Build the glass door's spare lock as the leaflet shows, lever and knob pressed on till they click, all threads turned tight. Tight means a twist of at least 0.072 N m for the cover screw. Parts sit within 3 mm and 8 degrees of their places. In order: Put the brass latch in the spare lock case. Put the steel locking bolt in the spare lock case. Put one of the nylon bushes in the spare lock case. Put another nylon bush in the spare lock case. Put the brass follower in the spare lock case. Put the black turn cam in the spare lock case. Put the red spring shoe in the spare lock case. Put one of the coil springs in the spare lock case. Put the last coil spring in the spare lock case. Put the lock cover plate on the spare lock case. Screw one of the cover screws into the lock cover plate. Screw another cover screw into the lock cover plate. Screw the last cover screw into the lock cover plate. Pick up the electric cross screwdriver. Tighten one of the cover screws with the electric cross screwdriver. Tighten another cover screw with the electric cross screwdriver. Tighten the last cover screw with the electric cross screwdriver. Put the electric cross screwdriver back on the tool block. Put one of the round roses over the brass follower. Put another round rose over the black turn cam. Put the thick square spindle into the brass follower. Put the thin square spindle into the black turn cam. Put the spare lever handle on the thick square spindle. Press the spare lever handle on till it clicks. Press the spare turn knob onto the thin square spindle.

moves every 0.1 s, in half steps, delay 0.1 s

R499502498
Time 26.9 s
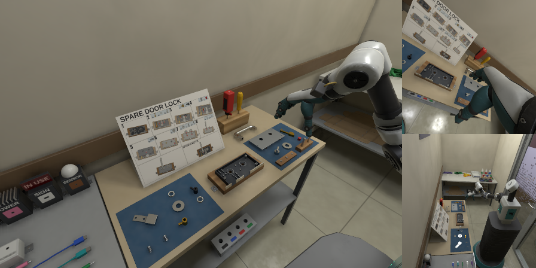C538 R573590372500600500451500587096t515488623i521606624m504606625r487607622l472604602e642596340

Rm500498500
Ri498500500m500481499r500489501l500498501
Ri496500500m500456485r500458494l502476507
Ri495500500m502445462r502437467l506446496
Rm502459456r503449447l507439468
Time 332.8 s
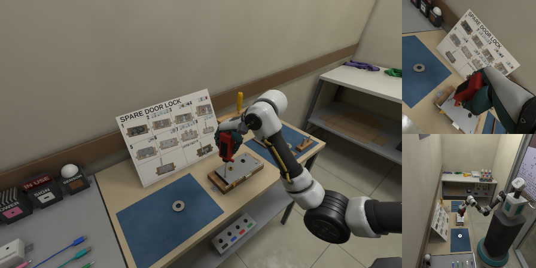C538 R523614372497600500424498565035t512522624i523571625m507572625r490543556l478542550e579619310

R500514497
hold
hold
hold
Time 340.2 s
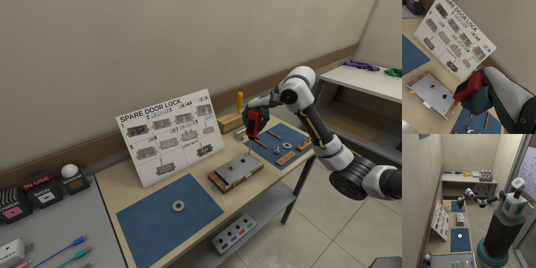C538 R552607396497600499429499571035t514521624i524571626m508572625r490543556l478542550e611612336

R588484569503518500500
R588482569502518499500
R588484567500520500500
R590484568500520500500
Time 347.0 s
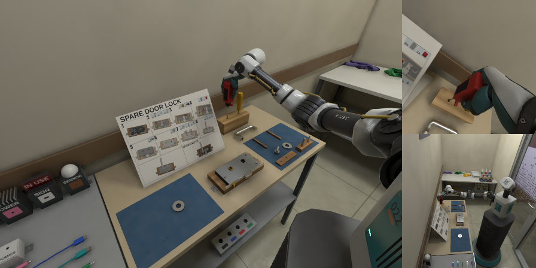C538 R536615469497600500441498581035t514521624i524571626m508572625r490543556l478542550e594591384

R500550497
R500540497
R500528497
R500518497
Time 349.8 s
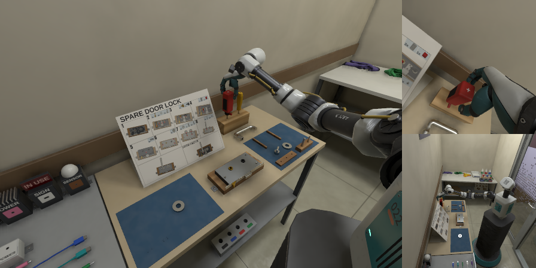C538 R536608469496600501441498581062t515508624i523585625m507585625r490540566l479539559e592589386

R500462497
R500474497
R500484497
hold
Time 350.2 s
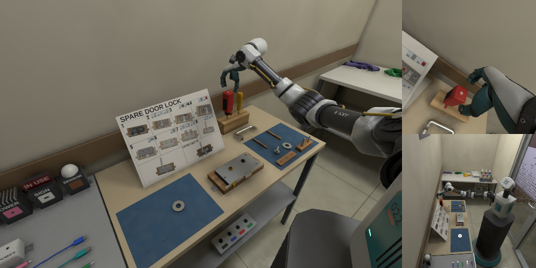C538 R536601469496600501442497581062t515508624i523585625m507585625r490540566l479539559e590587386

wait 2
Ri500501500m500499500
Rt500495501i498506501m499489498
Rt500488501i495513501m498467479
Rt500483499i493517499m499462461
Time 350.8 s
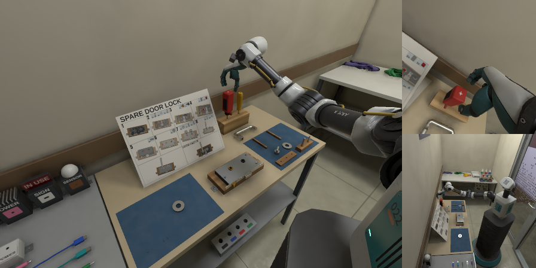C538 R536601469496600500441498581063t515507624i523587626m507583625r490540566l479539559e590586386

Rt500485498i494513498m501473456
Rm501490471
hold
Rm500500495
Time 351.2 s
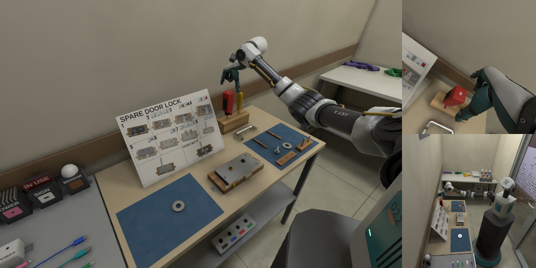C538 R536601469496600500441498581071t515488623i516604624m506544577r490540566l479539559e590586386

hold
hold
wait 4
R475502459499490496500t500515501i499488501
R451506419498480494500t500516501
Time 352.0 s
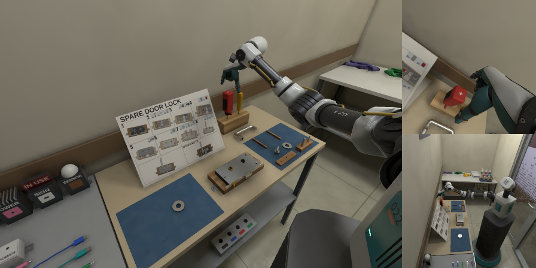C538 R536601468497600500441498581071t515488623i515604624m506544574r490540566l479539559e591587386

R437508397498476491500t500514499i500488499
R439508396498476491500t500509493i500490490
R442512394497474492500t501511486i501488483
R451516392497474492500t501512490i500491493
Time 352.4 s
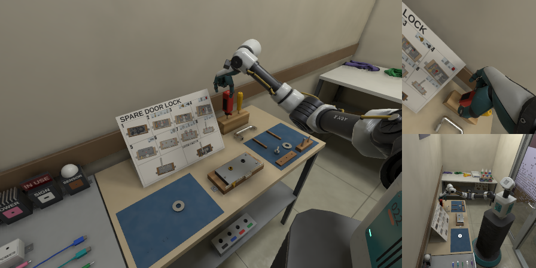C538 R525602451502600500430501571045t515506622i515587623m506544574r490540566l479539559e591592384

R457520388497472492500t500516497i501487498m500500498r500501498l500500499
R464522390498474491500t500502494i501499495m500499500r500501500l500500501
R467526388498472491500t498498495m500500501
R472528387497472492500t500495494r500500501l500500501
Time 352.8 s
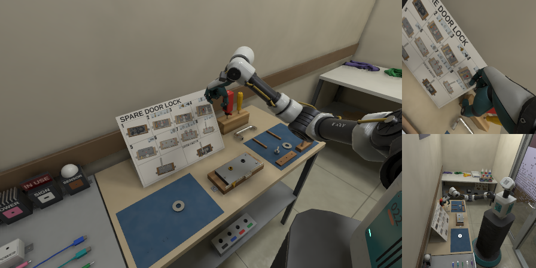C538 R516606426509600500417507555024t516520611i516574610m506543573r490541565l479539559e590602379

R477530388496472495500t500497498i499502499
R480532388496472495500
R483534389498470497500
R481536390496468498500
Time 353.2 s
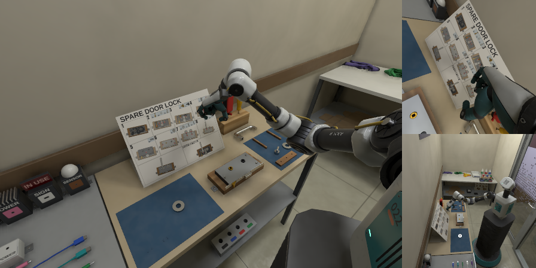C538 R512612403512599501408511538030t516516607i516578608m506544574r490541566l478539560e588612371

R480542391496468501500
R476546396494468502500
R468552399494466505500
R459556406495466506500
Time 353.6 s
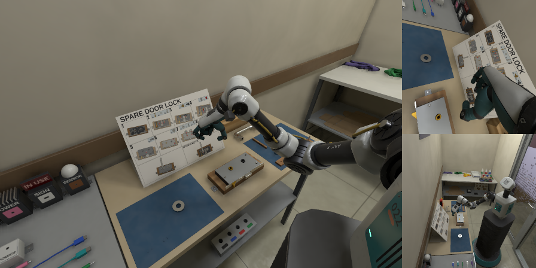C538 R508621382511599501402511515031t516515607i516578608m506544574r490541566l478539560e582624357

R447562417496466508500
R437564425494468509500
R432564431496470508500
R429566433496470508500
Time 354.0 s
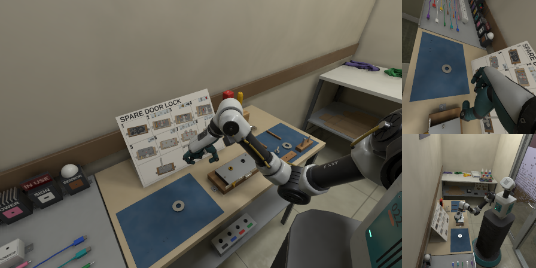C538 R499631367506600500400506494031t516515607i516578608m506544574r490541566l478539560e574631341

R426566436499472508500
R429562438502474506500
R444548447502478503500
R459534461502484503500
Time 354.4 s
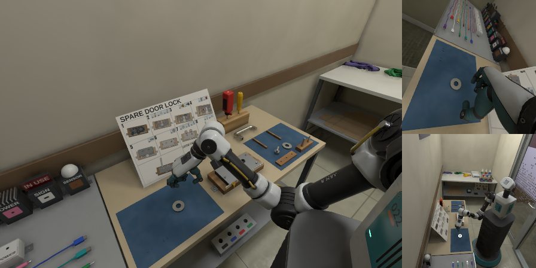C538 R484645354502600499403502474031t516515607i516578608m506544574r490541566l478539560e563633323

R475524476501490504500
R483516483500494503500
R491508492
R496504495
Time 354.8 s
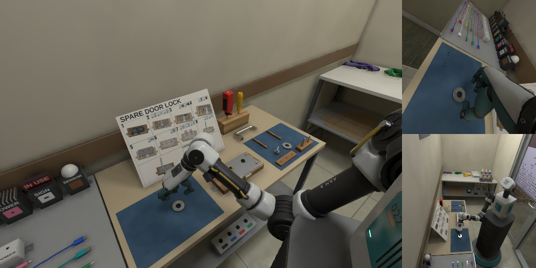C538 R478650348500600499406500466031t516515607i516578608m506544574r490541566l478539560e559632317

hold
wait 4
R500502500
hold
R500502500
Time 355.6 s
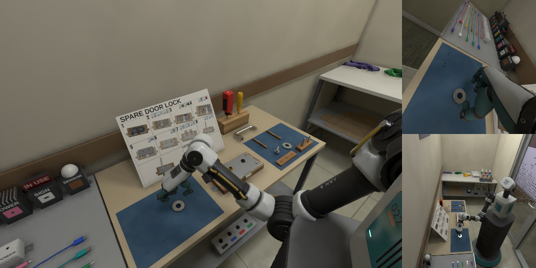C538 R477651347500600499406500466031t516515607i516578608m506544574r490541566l478539560e558632316

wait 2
R502518499
R502534499
R503546500503500500500
R501544502503500500500
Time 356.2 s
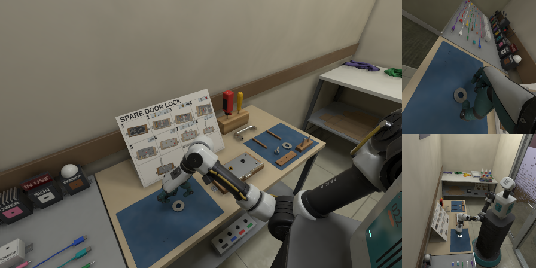C538 R478654347500600499406500466031t516515607i516578608m506544574r490541566l478539560e560633316

R500536500
R499526498
R500522497
R502520499
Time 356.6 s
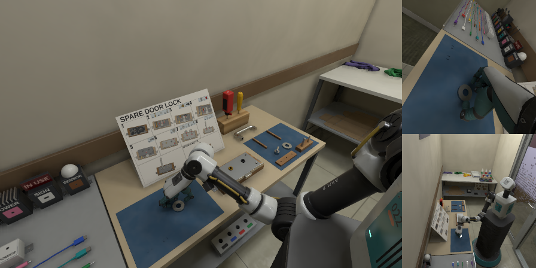C538 R478661348500600500406500466031t516515607i516578608m506544574r490541566l478539560e562634316

R502518499
R502514499
R499512498
R499508498
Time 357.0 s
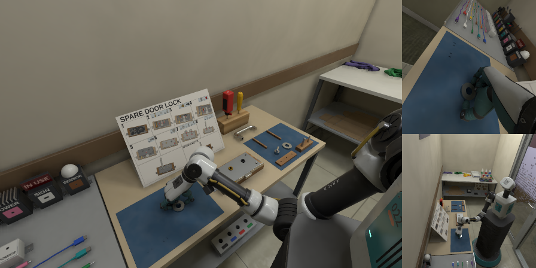C538 R478664348500600500406500466031t516515607i516578608m506544574r490541566l478539560e563634315

R499506498
hold
Ri500501500
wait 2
Rt501505499i501495500
R500504497
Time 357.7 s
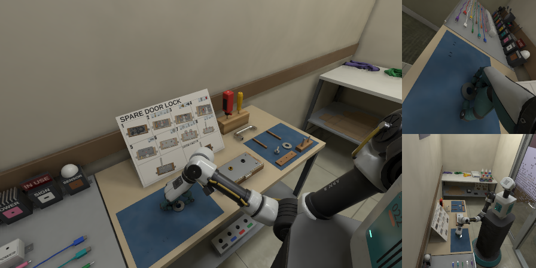C538 R478665348500600501406500466030t516516607i516578607m506544574r490541566l478539560e563634315

hold
R502502499t500504500i500495500
Ri500495500
Rt500499500i500499500
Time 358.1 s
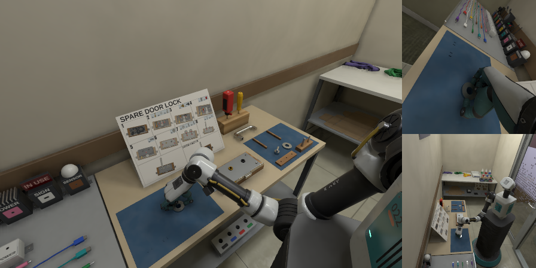C538 R478665348500600500406500466023t517520606i517573607m506544574r490541566l478539560e563634315

R500504500t500502499i500498499m500500498r500500498l500500498
Rt500504499i501496499m500500497r500500497l501500497
Rm500500497
Rt501506499i501494499m500500497r500500497l501501497
Rm500500497r500500497
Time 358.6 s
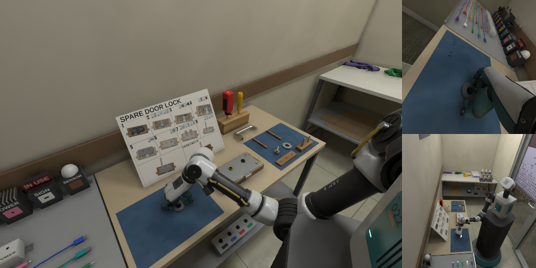C538 R478665348500600500406500466023t516521606i517572607m506544571r490540563l479539557e563634316

Rm500500497l500500498
Rm500500497r500500497l500500498
Rm500500497l500500498
hold
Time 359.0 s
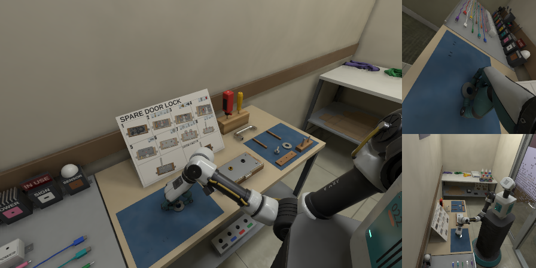C538 R478665348500600500406500466022t517521606i517572607m506544568r490540560l479540555e563634316

R499500498m501500497r500501497l500501498
R500496497
R500488497
R500474497m500501498r499501499l500501499
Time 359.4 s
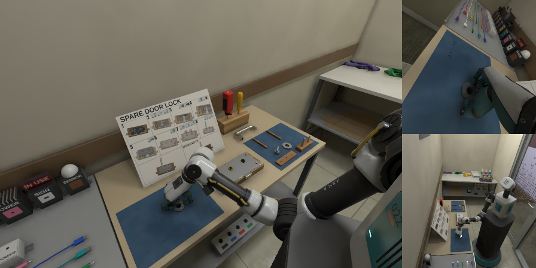C538 R478664348500600500406500466022t517521607i517572607m507544564r490541557l478541552e563634315

R499462498
R500456497
R500454497
R500460497
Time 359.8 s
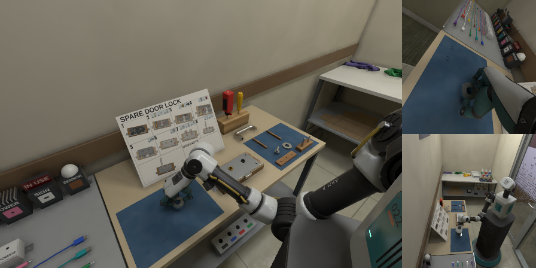C538 R478657348500600501406500466023t517521607i517572607m507545563r490542556l478542551e560633316

R499472498
R499486498
hold
hold
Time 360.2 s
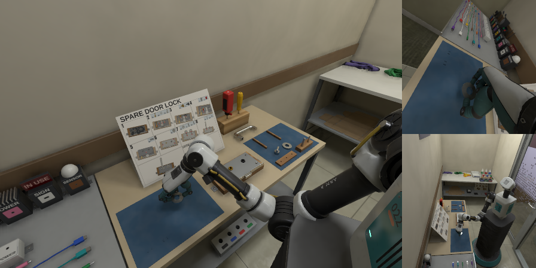C538 R478651348500600501406500466023t517521607i517572607m507545563r490542556l478542551e559632316

hold
B496502496
B486506483
B471512466
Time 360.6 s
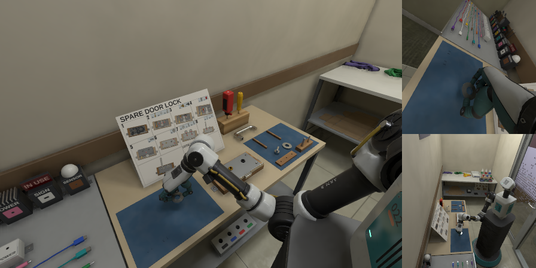C538 R479652348500600500406500466023t517521607i517572607m507545563r490542556l478542551e559632316

B459519451
B451523443
B451523442
B455520447
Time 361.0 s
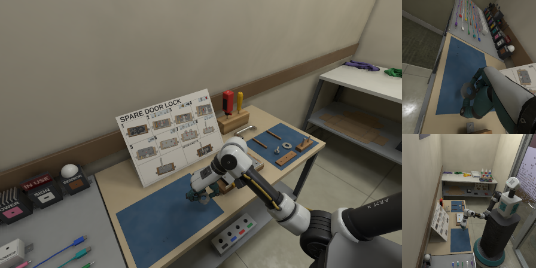C538 R509651345500600500401500483023t517521607i517572607m507545563r490542556l478542551e583633300

B466515459
B479509475
hold
hold
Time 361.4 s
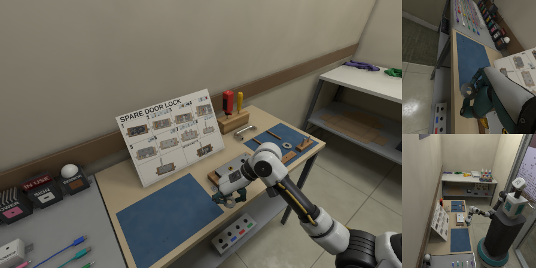C538 R523651342500600501400500491023t517521607i517572607m507545563r490542556l478542551e593633291

hold
hold
hold
hold
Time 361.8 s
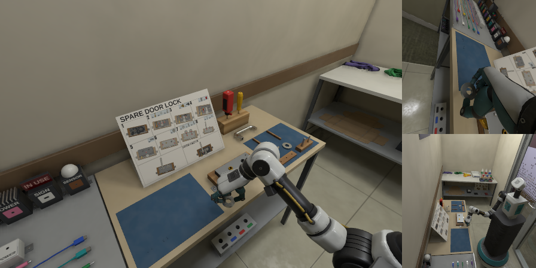C538 R522651343500600500400500491023t517521607i517572607m507545563r490542556l478542551e593632292

hold
R502480516500514500500
R507462537500528500500
R513466558500544500500
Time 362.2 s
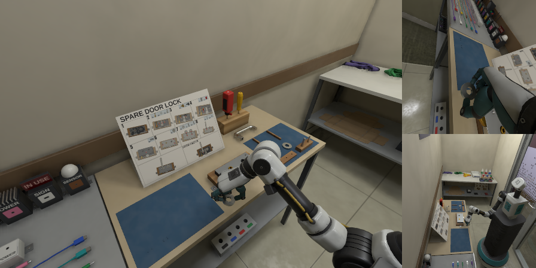C538 R523649345500600500400500497023t517521607i517572607m507545563r490542556l478542551e593632292

R516488570500554500500
R516500575500558500500
R515502578502560499500
R515500578503560500500
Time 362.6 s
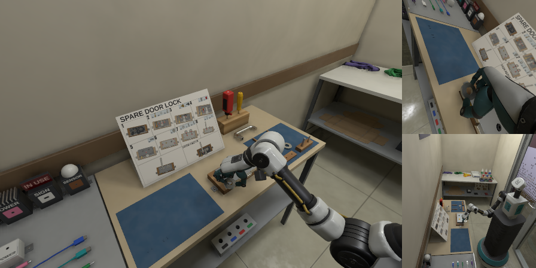C538 R526646360500600499406500534023t517521607i517572607m507545563r490542556l478542551e594631298

R515500578503560500500
R517500577500560500500
R514502574500558500500
R513510558502546499500
